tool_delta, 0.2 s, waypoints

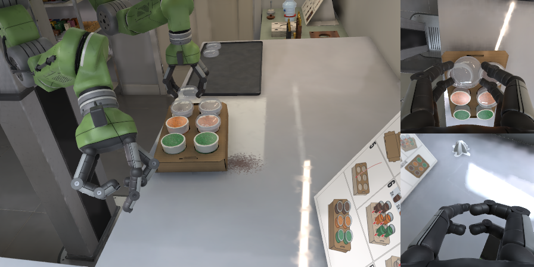R -148 364 358, 24 71 -66, -94 0 -34, 0, tips 0 0 147, 18 11 108, -18 11 108, -18 -11 108. L -79 441 868, 0 100 1, 99 0 -11, 49, tips 19 33 146, 18 -33 146, -18 -33 146, -18 33 146. Base. Camera 545, -5 56 82, 100 9 0

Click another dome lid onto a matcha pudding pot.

R500500501500500500500t500500500i500500500m500500500r500500500 L434493499500499499484t500496500i500508499m501507499r501493499 B500500500
